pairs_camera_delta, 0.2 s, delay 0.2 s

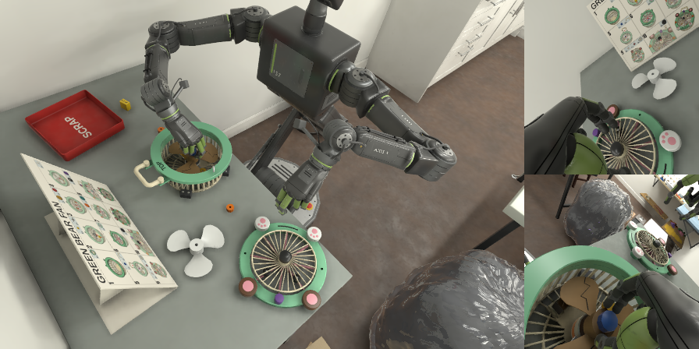R -229 -81 1121, -11 59 80, 85 48 -23, 35, tips 15 22 125, 24 71 125, 6 72 126, -10 41 63, -22 40 57. L 77 71 924, -12 60 79, 68 -53 51, 54, tips 15 -12 124, 24 -81 125, 6 -81 125, -10 -40 66, -21 -39 60. Base. Camera 962, 12 -60 -79

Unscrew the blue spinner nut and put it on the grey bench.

R: position x=+0 y=+0 z=+1 rotation rx=-3.5 ry=+18.3 rz=+25.3 grip=-1 thumb thumb_x=+0 thumb_y=+0 thumb_z=+0 index index_x=+0 index_y=+1 index_z=+0 middle middle_x=+0 middle_y=+0 middle_z=+0 ring ring_x=+0 ring_y=+0 ring_z=+2 little little_x=+1 little_y=+0 little_z=+2 | L: position x=+0 y=+0 z=+0 thumb thumb_x=+0 thumb_y=+0 thumb_z=+0 index index_x=+0 index_y=-1 index_z=+0 middle middle_x=+0 middle_y=+0 middle_z=+0 ring ring_x=+0 ring_y=+0 ring_z=+0 little little_x=+0 little_y=+0 little_z=+0 | base forward=+0 left=+0 turn_left=+0.0
